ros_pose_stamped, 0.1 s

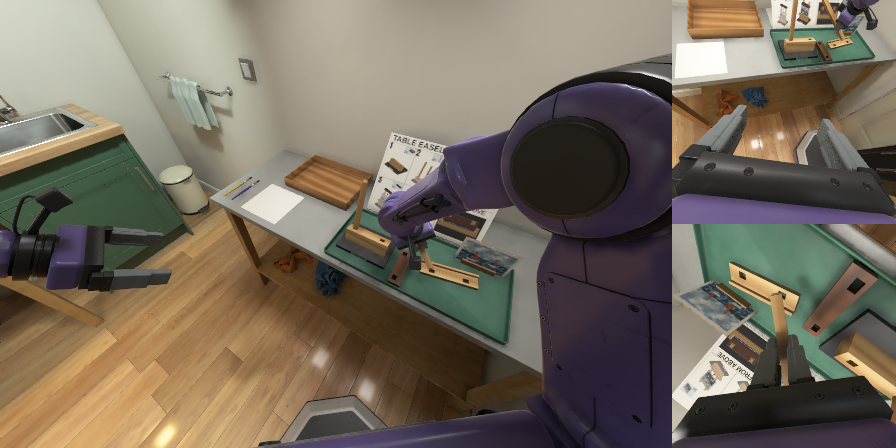R 494 -284 135, 21 -52 -83, 3 85 -52, 15. L 407 296 287, 36 -67 -65, -87 -49 1, 94. Camera 130 -8 632, 68 -7 -73, -11 -99 0
right_pose: {position: {x: 0.4936, y: -0.2844, z: 0.1352}, orientation: {x: -0.012, y: 0.957, z: -0.271, w: 0.107}}
right_gripper: {position: 0.0147}
left_pose: {position: {x: 0.4072, y: 0.2962, z: 0.2871}, orientation: {x: 0.784, y: -0.458, z: 0.359, w: 0.217}}
left_gripper: {position: 0.0940}

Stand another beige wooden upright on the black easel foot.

right_pose: {position: {x: 0.5311, y: -0.2566, z: 0.1537}, orientation: {x: 0.121, y: 0.939, z: -0.231, w: 0.224}}
right_gripper: {position: 0.0000}
left_pose: {position: {x: 0.4072, y: 0.2961, z: 0.2872}, orientation: {x: 0.784, y: -0.458, z: 0.359, w: 0.217}}
